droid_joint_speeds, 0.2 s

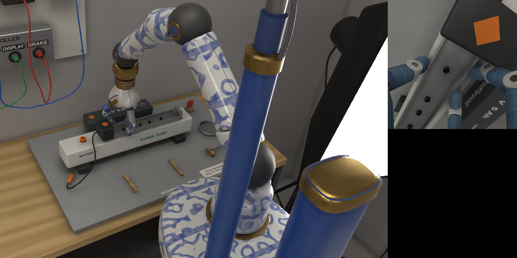R joints -18 36 -8 98 7 46 4, 537 104 942, 1 1 -100, 100 5 1, 45, tips 0 -39 147, 20 17 144, -21 17 144. Torso joints 581. Base. Camera -475 548 1797, 65 -46 -61, -50 -86 11

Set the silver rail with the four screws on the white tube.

[-0.01, -0.02, 0.00, -0.03, -0.01, 0.05, 0.01, 0.78, 0.000, 0.000, 0.000, 0.001, -0.005, 0.000, -0.002, -0.006, 0.000, 0.000, 0.000, 0.000, 0.00]
